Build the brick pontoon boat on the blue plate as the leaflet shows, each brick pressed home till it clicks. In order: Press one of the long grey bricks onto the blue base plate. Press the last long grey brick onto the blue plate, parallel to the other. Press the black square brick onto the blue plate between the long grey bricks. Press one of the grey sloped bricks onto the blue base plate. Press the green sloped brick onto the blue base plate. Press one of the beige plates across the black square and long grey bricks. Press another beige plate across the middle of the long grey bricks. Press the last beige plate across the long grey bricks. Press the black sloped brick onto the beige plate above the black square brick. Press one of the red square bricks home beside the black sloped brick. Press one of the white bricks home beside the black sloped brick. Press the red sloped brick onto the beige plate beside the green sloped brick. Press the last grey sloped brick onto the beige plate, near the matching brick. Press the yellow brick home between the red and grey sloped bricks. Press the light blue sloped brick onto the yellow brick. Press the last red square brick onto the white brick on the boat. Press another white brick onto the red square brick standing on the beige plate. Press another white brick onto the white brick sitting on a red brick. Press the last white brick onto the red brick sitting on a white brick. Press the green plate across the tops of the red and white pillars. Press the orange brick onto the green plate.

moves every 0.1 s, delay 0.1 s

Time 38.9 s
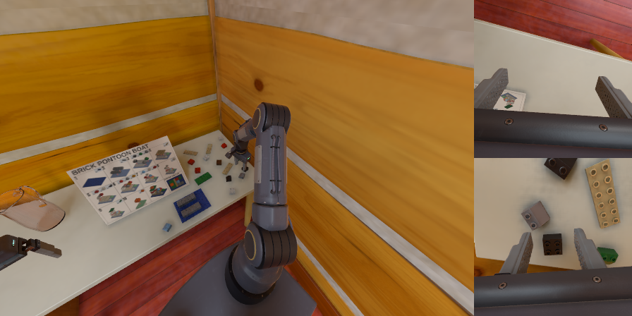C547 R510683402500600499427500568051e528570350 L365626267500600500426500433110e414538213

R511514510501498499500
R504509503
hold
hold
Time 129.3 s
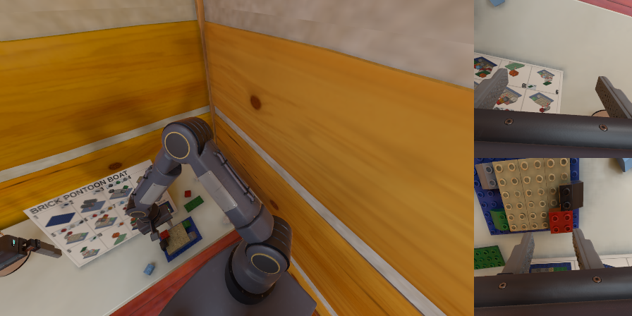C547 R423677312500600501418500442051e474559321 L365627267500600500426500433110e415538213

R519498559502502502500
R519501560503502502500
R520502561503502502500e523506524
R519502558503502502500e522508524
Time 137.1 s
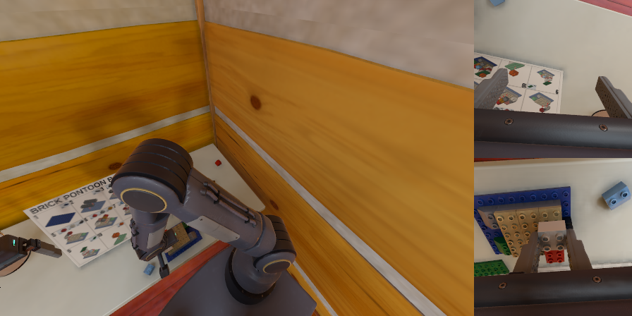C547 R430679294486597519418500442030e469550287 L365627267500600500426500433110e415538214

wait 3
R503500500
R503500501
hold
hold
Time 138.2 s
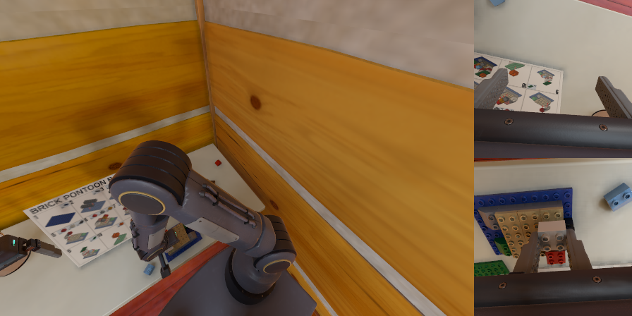C547 R430680294486597520419500441030e469550286 L365627267500600500426500433110e415538214

R502508500
R501507500
R500506500
R501506501
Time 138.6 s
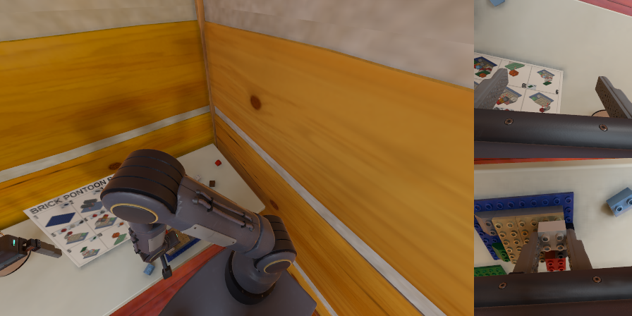C547 R430683294486597520419501441030e466552284 L365627267500600500426500433110e415538214

R501505501
R501504500
R501504499
R501505500
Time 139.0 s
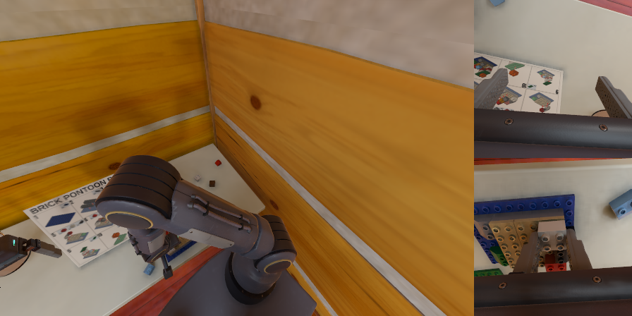C547 R430685295486597520419501442030e464554282 L365627267500600500426500433110e414538214

R501508500
R501510500
R501509500 L501499500
R501510500
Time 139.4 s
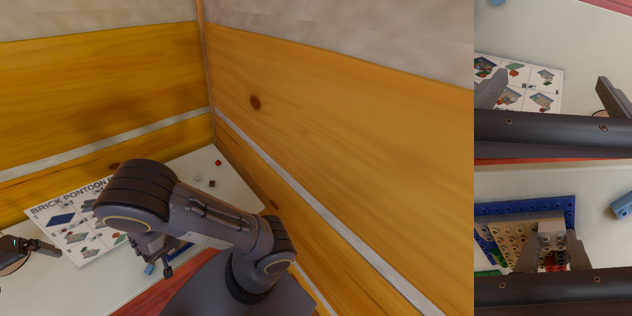C547 R430686295486597520419501442030e463555282 L365627267500600500426500433110e414538214

R501509500
R501505500
R502501500e500501503
R502500500e500500504
Re499500503
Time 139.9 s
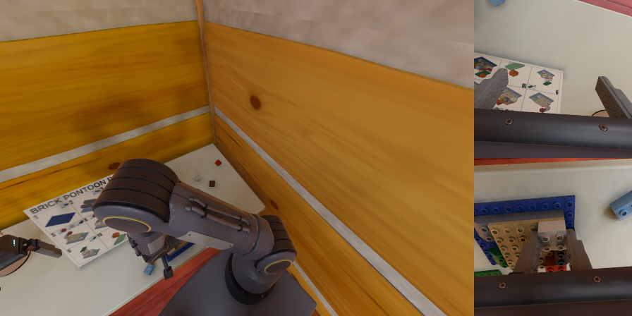C547 R430686295486597520419501442030e464555282 L365627267500600500426500433110e415538214

hold
hold
R501500500500499500513
R501499499
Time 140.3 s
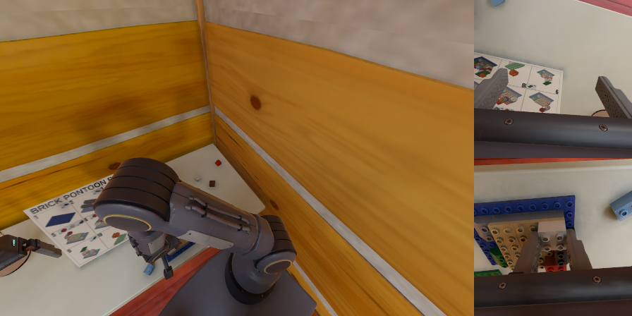C547 R430686295486597520419501441030e464555282 L365627267500600500426500433110e415538214

hold
hold
hold
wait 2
R501488501500500500508
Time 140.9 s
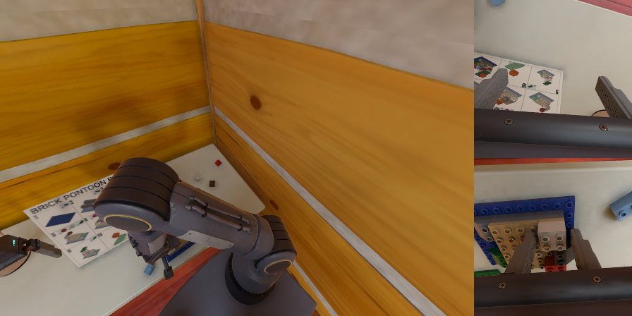C547 R430686294486597520419501441043e464555282 L365627267500600500426500433110e415538214

R502477503500501500500
R505475511499503500500
R509479522499506500500
R513486538499510499500
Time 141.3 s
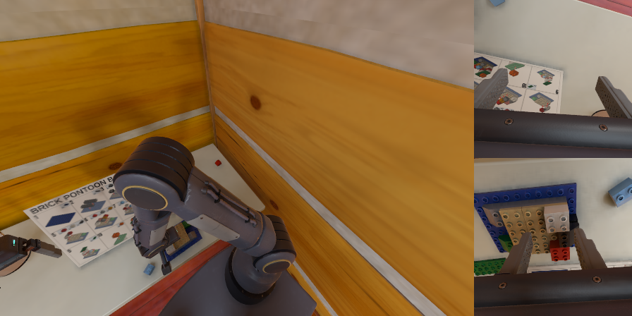C547 R431678298487597520418500443051e470550288 L365627267500600500426500433110e415538214

R517492551498514499500e518497542
R520498557497517499500e517501544
R521501557497519499500e516504540
R520502557498519499500e515506538
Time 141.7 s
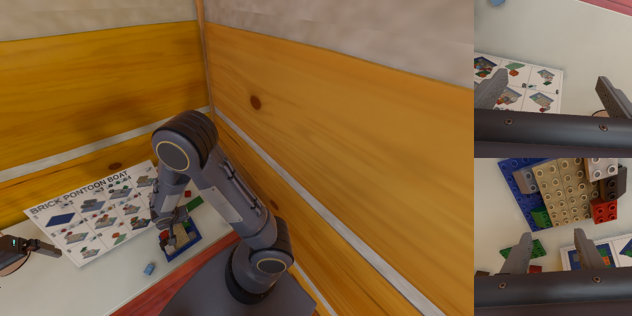C547 R440675323493598518406500467051e480548308 L365627267500600500426500433110e415538213

R519502556498518499500
R519502558497519500500
R520503557497520500500
R519503555497519500500
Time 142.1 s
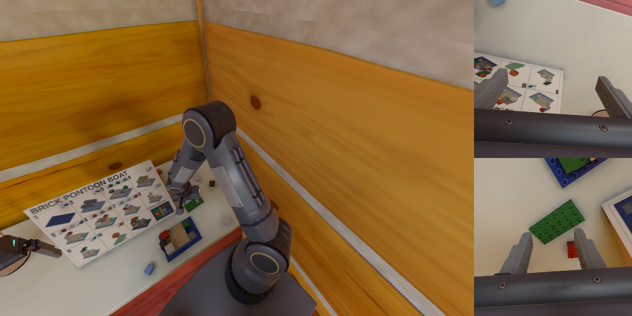C547 R447676344498599515400500491051e486551320 L365627267500600500426500433110e415538213

R519502556497519500500
R519502557497519500500
R518502555498518500500
R519502556498519501500
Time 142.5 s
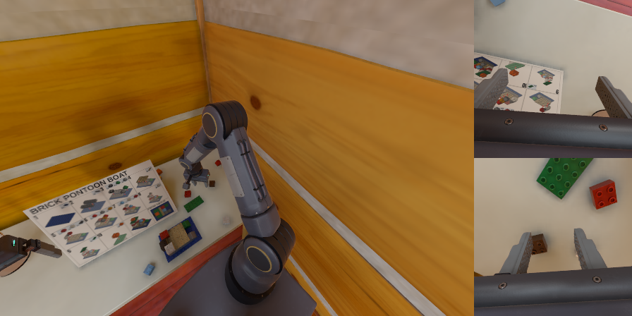C547 R456678372503600509403500523051e494559336 L365627267500600500426500433110e414538213

R518502555498519501500
R518502556497519501500
R517502555498518502500
R518504555498518502500
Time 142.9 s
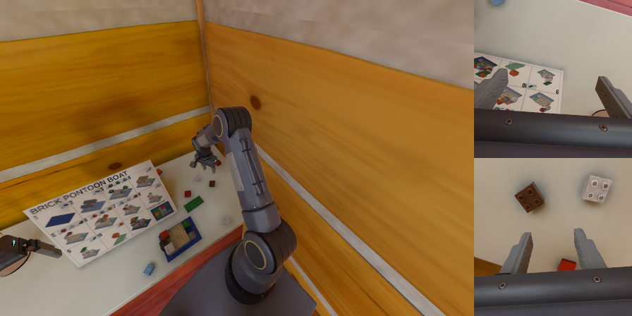C547 R463679393503600505412501547051e498566343 L365627267500600500426500433110e415538213

R518506554498519502500
R514509545498517502500
R511511537499515502500
R507513523500511501500
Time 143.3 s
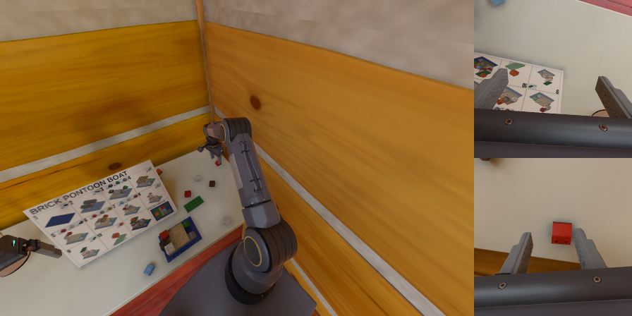C547 R470682414501600500427501569051e500581353 L365627267500600500426500433110e414538213

R504514513500507501500
R502509505
R500502501501501500500
hold
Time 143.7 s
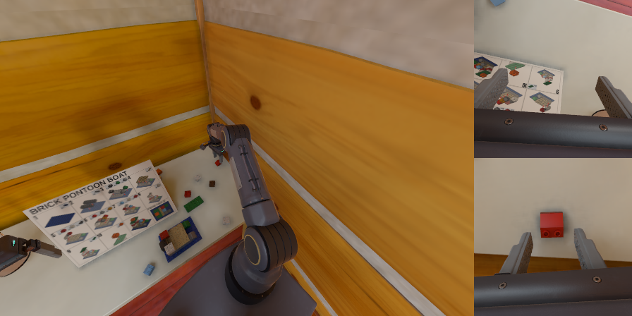C547 R472687420500600500434500575051e500590357 L365627267500600500426500433110e414538213

hold
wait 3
R500499498
hold
hold
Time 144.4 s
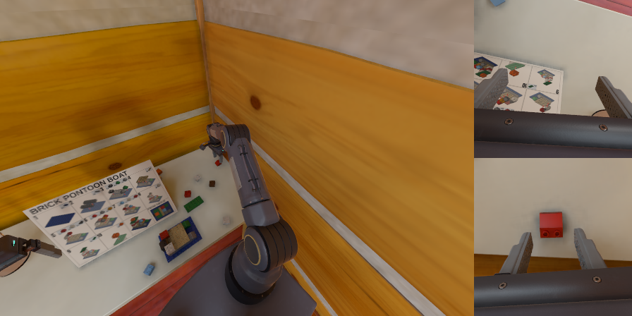C547 R471687420500600500434500575051e500590357 L365627267500600500426500433110e415538213

hold
R501502499500502500500
R501507498500504500500
R501511498500504500500
R501512499
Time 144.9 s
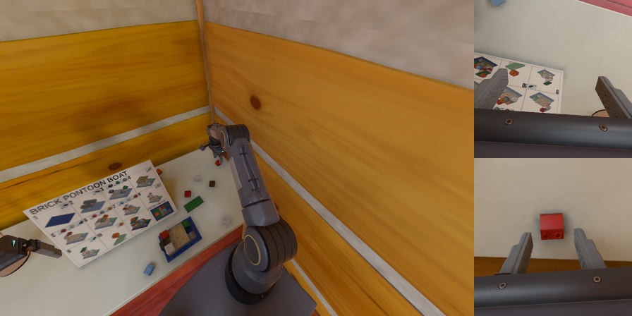C547 R472689419500600500436500577051e499591357 L365627267500600500426500433110e414538213

R501512499
R501511499
hold
R500501499
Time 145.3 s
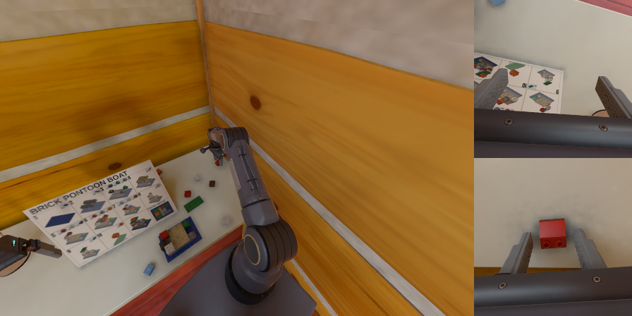C547 R472694419500600500438500578051e499594358 L365627267500600500426500433110e415538213

R500499499500500500460
R500499499500500500460
R501499499500500500460
hold
R501499500500500500460
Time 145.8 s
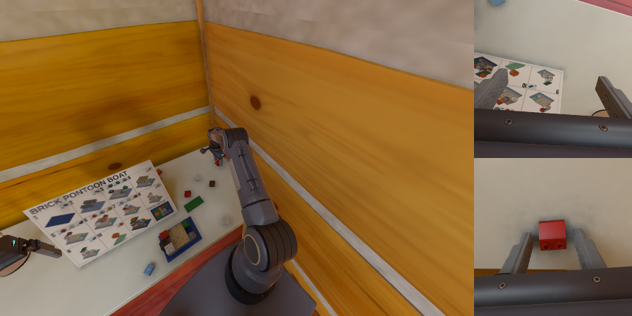C547 R472695419500600500438500578045e499595358 L365627267500600500426500433110e415538213

R500499500500500500469
hold
hold
hold
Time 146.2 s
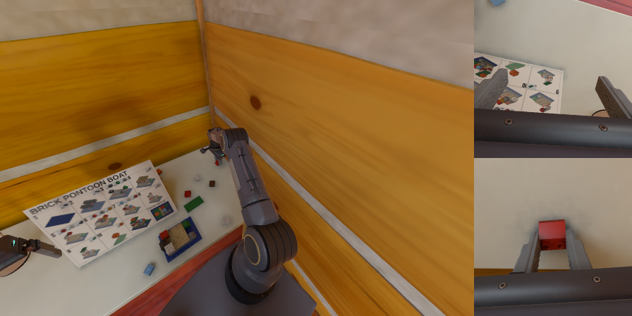C547 R472695419500600500438500578030e499595358 L365627267500600500426500433110e415538213

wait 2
R500489496e503492498
R498479492500497500500e504482495
R494477485500491500500e503477493
R491481477500484500500
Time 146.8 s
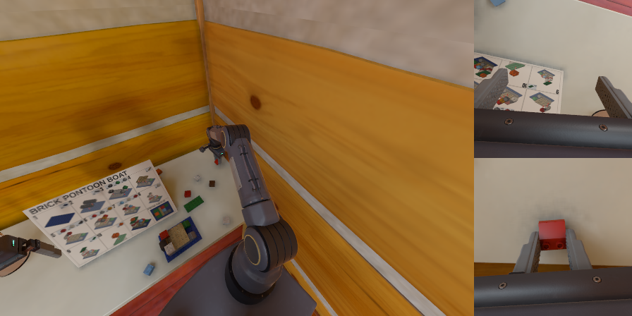C547 R470688416500600500433500574030e500588356 L365626267500600500426500433110e415538213

R489486472500475500500
R489489470500468500500
R488492469500463500500
R489493469500461500500
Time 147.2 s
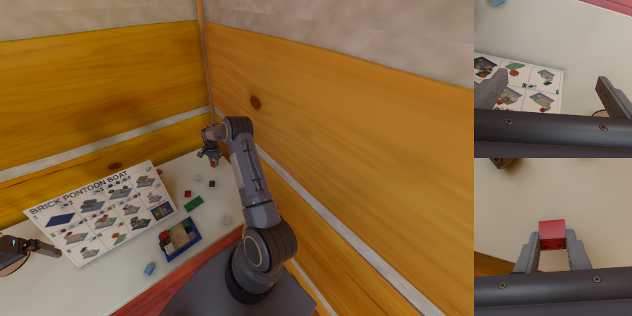C547 R466683405500600500410500544030e501579353 L365626267500600500426500433110e415538213

R489494469500461500500
R488495469499460500500
R488495470499460500500
R489495469500460500500
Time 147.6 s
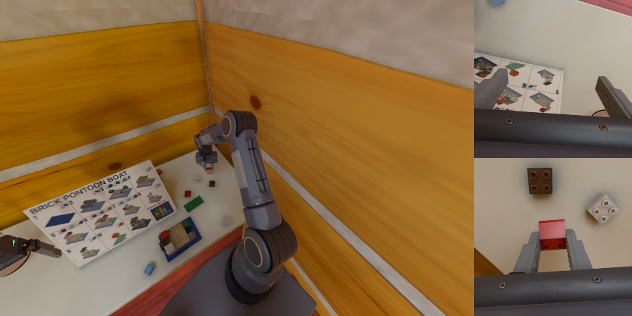C547 R460681391500600500403500477030e503572349 L365626267500600500426500433110e415538213

R489495469500459500500
R489495469500460500500e505495498
R488495469500459500500
R489495470500460500500
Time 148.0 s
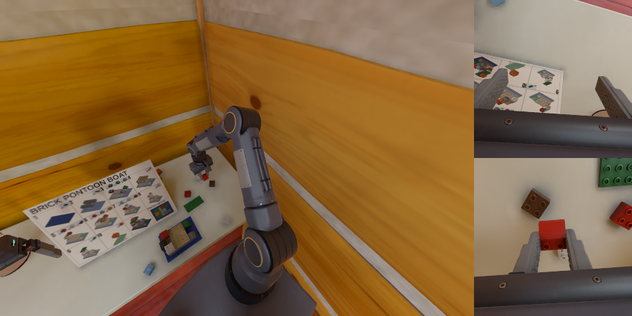C547 R455679377500600500434500425030e505568347 L365626267500600500426500433110e414538213

R488495469499460500500
R488495468499459500500
R489495469500459500500
R489495470500460500500
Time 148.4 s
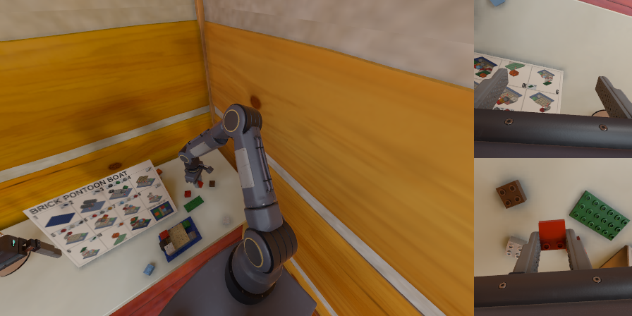C547 R450678366500600500483500402030e505567346 L365626267500600500426500433110e415538213

R489495470500461500500
R489495470500460500500
R488495469500459500500
R488495468500459500500e495503501
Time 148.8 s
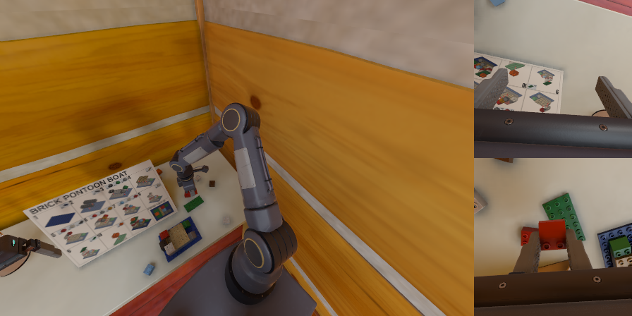C547 R444675351500600500550500413030e503566345 L365626267500600500426500433110e414538213

R489495469500460500500e495504502
R489496469500460500500
R488498470499461501500
R488499469499461500500
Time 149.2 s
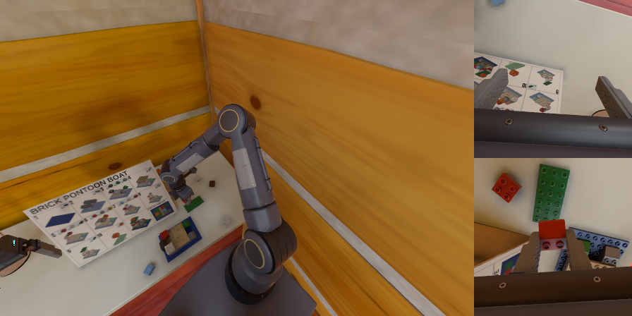C547 R438674338500600500590500457030e500567345 L365627267500600500426500433110e415538213

R489502470500466500500
R489505471500472501500
R493509479500481501500
R496511488500489500500
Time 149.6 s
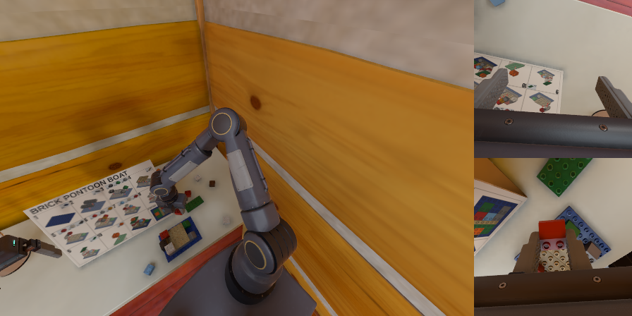C547 R434676327500600500600500496030e495570345 L365627267500600500426500433110e415538213

R499508495500495500500
R500503498
hold
hold
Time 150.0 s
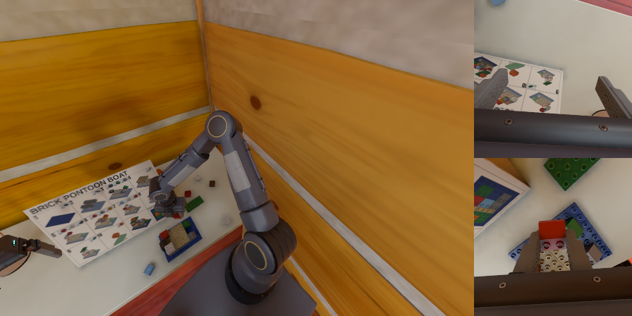C547 R433679325500600500600500502030e492572345 L365627267500600500426500433110e415538213

hold
hold
hold
R502500501
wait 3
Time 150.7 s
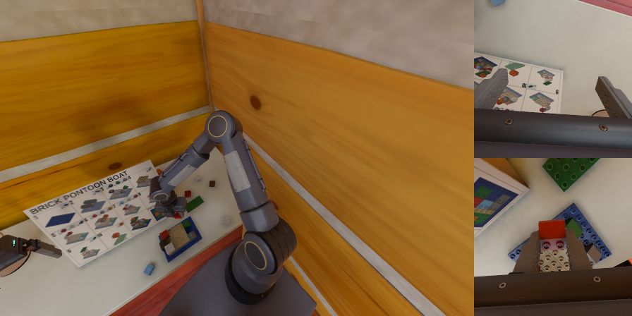C547 R433679326500600500600500502030e492572345 L365627267500600500426500433110e415538213

B500502498
B500507491
R500499499 B501514481
B502523471
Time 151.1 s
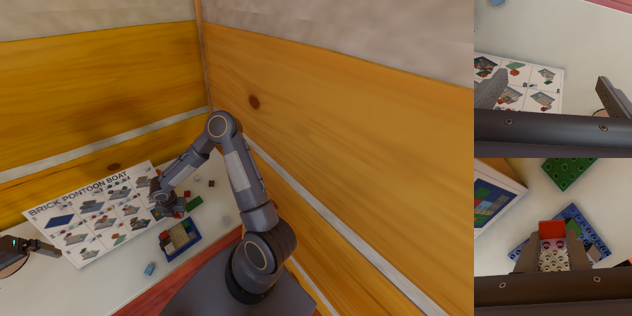C547 R433679325500600500600500502030e491572345 L365627267500600500426500433110e415538213

B502531462
B503536454
B504542445
B505549437
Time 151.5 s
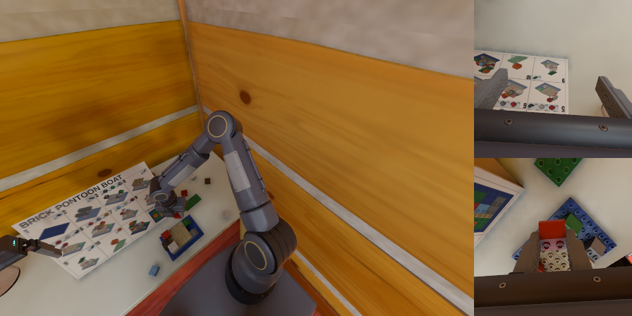C547 R433679325500600500600500502030e491572347 L365626267500600500426500433110e416538213

B505552433
B506555429
B507560423
B507561422
